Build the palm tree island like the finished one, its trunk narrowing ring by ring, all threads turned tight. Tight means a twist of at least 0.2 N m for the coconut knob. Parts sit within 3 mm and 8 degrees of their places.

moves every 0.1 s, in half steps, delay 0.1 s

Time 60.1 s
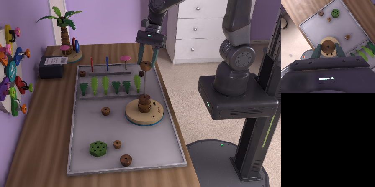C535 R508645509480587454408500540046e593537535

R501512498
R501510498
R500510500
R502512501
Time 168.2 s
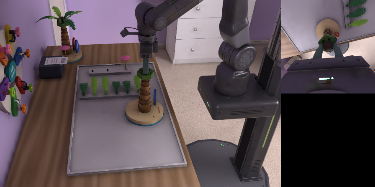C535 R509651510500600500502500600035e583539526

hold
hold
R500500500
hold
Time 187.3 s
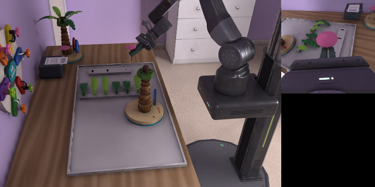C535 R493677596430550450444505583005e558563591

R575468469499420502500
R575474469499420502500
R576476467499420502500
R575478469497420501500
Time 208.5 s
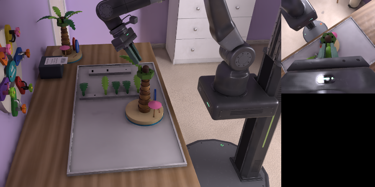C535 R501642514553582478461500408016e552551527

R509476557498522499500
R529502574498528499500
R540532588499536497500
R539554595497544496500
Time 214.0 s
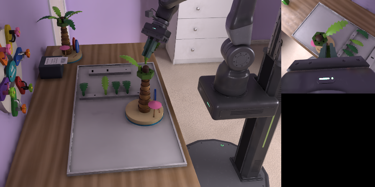C535 R509641521459581458428500570011e606536538

R511512465498518499500
R504512484498510499500
hold
R500500500
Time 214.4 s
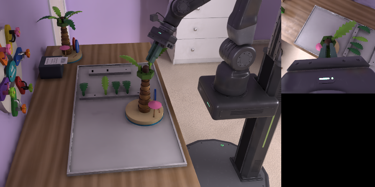C535 R512642513454581465439500579011e611536539

R500500500
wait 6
R499502502
hold
R499502502
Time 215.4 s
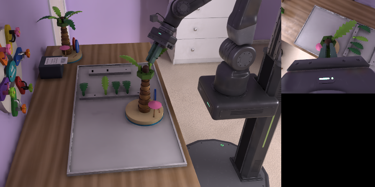C535 R512643513454582465439500580011e611536539

hold
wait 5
R503500499
R503502499
R503506499
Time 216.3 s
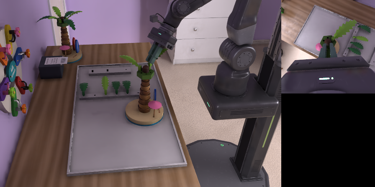C535 R512643513454582465439500580011e610536539

R500510500
R500512500
R502512501
R502510501
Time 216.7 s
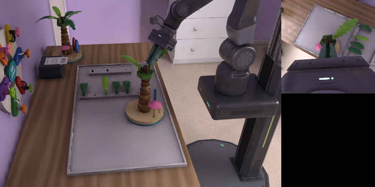C535 R512645513454582465439500579011e609536538

R500510500
R500510500
R500508500
R500504500
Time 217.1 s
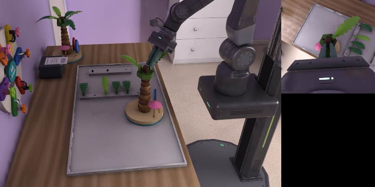C535 R512647513454582465439500579011e607536538

hold
hold
R500500500
hold
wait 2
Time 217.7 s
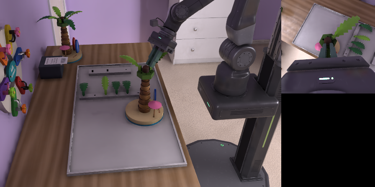C535 R512647513454582465439500580011e607536538

R500500500500500500510
R500502500500500500505
R500504500
hold
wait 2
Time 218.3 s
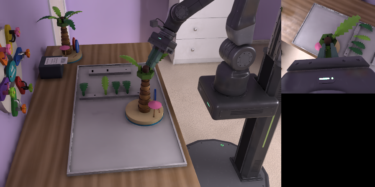C535 R512648513454582465439500580016e607536538

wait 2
R511478508
R524456519500500500506
R531440532499494502500
R525442542499486502500
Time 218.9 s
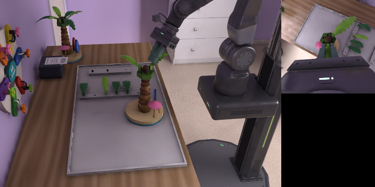C535 R515642515454581465439500579016e613536539

R501464550499482502500
R474494554496480503500
R445530557496474503500
R426554556495466504500
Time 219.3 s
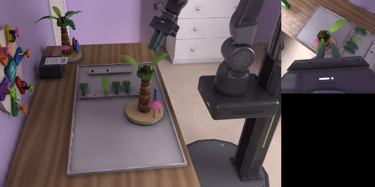C535 R514636526458580457429500570022e617536538

R415572550494460503500
R415580546493458505500
R415584541493456505500
R418586536493454505500
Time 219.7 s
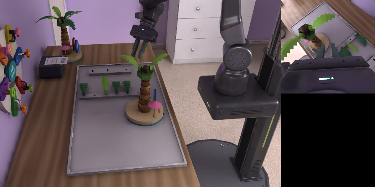C535 R496652537470576442411501547022e580539544

R418590532491454504500
R420590528491456504500
R421592526492460503500
R424592524493462501500
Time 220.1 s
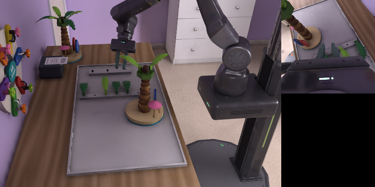C535 R478671544490571431401500515022e545557555

R430590518493466501500
R439584509495472502500
R460562499497482501500
R479538493497490501500
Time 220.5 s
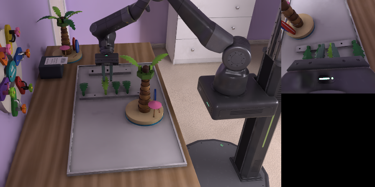C535 R464690548507568427400500491022e522581561

R492514494499496502500
R500504496
hold
hold
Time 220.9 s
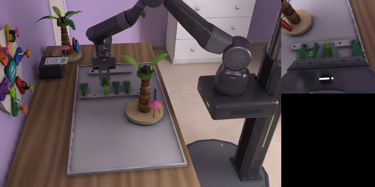C535 R462693547509567426401500488022e518587561

hold
hold
hold
R504496497
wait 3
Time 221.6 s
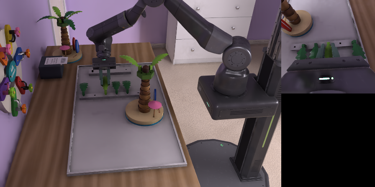C535 R462693546509567427401500488022e518587561

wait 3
R503510486
R502522474
R503524472
R506516480
R504508488
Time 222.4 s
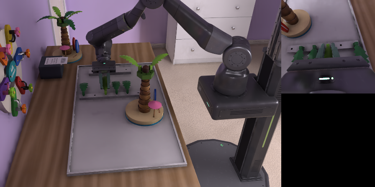C535 R462696543509567427401500488022e517588559

R503502495
hold
R503498499500500500478
R501498498
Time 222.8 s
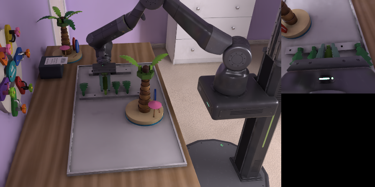C535 R463698541509567427401500488022e517589559

hold
hold
hold
hold
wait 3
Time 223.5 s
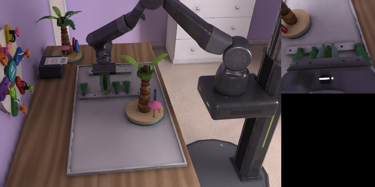C535 R463697541509567426401500488012e516589559

hold
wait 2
R502476501
R501452503
R503434504
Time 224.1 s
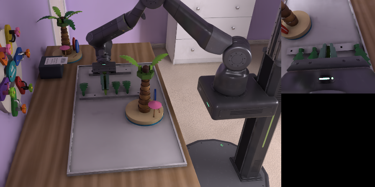C535 R463694541509567426401500488011e517588559

R502434501502498501500
R498446486510486503500
R495462466519472503500
R494468447529456509500
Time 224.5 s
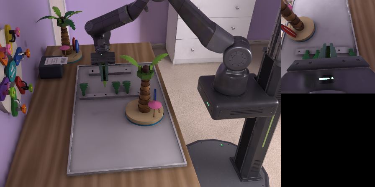C535 R462682540513571430402499482011e522580556

R494466438536442514500
R498460436537434519500
R500460439535432523500
R503460443530432525500
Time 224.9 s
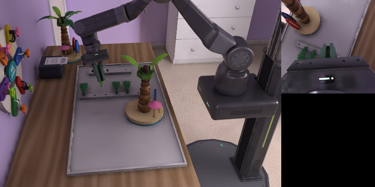C535 R461675527528587460418499442011e523576539

R505460444525430526500
R508458446518428525500
R514456447512426524500
R520454449508424520500
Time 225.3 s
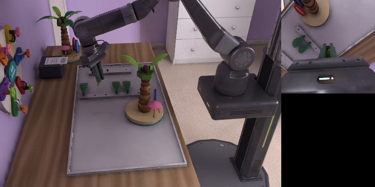C535 R462666515523597489459500409011e530569524

R526452450503424515500
R534452452501424507500
R542452459499422502500
R552452466501422494500
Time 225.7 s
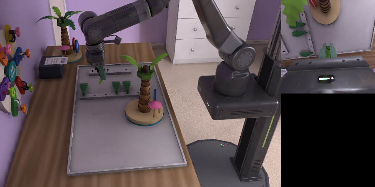C535 R468657505516599503514500401011e541561516

R558454471506422489500
R564456481510424485500
R566458490515424481500
R571462499520426479500
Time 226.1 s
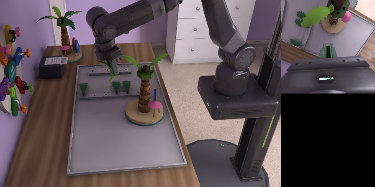C535 R480647499519597518566501425011e550556511

R574466505525428482500
R578470511531430484500
R578474518533430488500
R577484525536434492500
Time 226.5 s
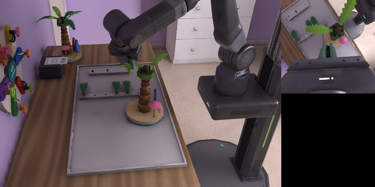C535 R495640500514588546595501469011e562550508

R574496527534440495500
R553510523526454498500
R530518516516470499500
R511516508509486500500
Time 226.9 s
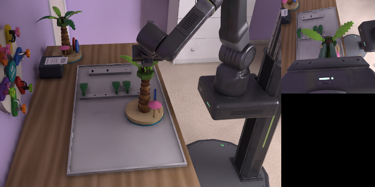C535 R508641505494575566600500509011e575545508

R504506502502496501500
hold
hold
hold
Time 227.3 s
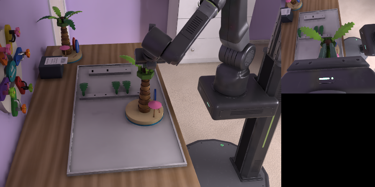C535 R509642505492574567599500513011e576545507

hold
R500500504
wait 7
R499498502
R499502502
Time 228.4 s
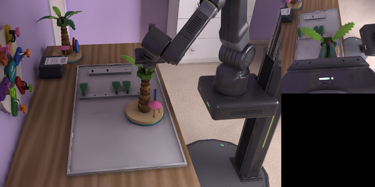C535 R509642506492574567599500512011e576545507

R499506502
R502510501
R502498501
hold
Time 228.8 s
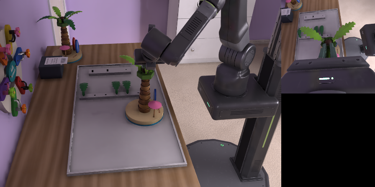C535 R509643506491574567599500512011e575545507

hold
R501500503
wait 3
R501496503
R501494503
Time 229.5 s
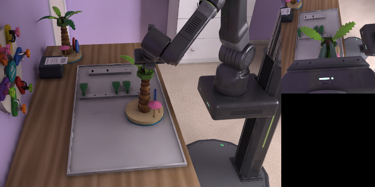C535 R509643506492574567599500512011e575545507

R503498504
R504506502
R502510501
R502500501
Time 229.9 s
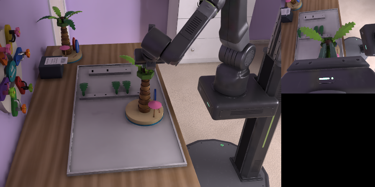C535 R509643506492574567599500512011e575545507

hold
hold
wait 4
R501496503
R499494502
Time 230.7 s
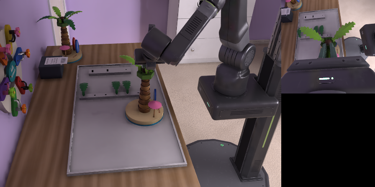C535 R509643506492574567599500512011e575545507

R499496502
R501504503
R501510503
R501512503
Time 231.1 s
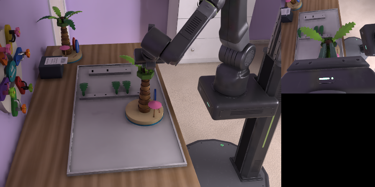C535 R509643506492574567599500512011e575545507

R501498503
hold
R501500503
R502500501
